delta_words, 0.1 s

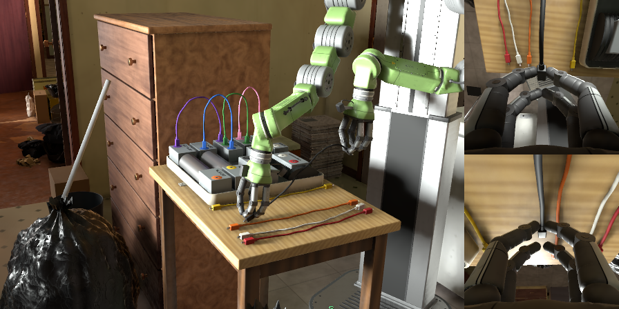R 53 606 1324, -17 98 -9, 44 0 -90, 6, tips 19 -10 147, 18 12 147, -18 10 147, -18 -9 147. L 369 466 1486, -12 99 -6, -45 0 89, 9, tips 18 12 146, 18 -13 146, -18 -6 144, -18 7 144. Base. Camera 636, 0 31 95, 100 0 0

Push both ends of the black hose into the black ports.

R close 1t500500500i500499500m500495500r500505500 L right 0 close 9t500492497i500511496m500504499r500495498 B500500500
